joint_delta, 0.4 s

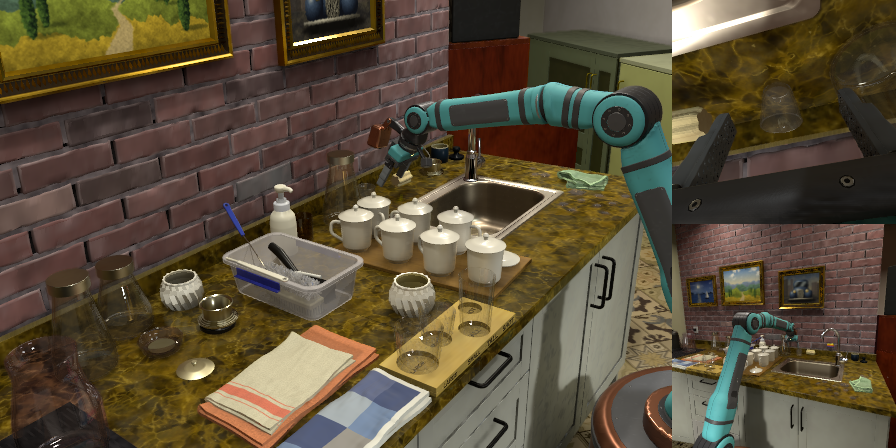R joints 45 21 81 2 47 -3, 712 -650 908, 37 -34 -86, 68 73 1, 88. Base. Camera 949 1228 1549, -3 -92 -38, -100 5 -5

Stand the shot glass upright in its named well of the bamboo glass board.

R506548452487494525500 B500500500
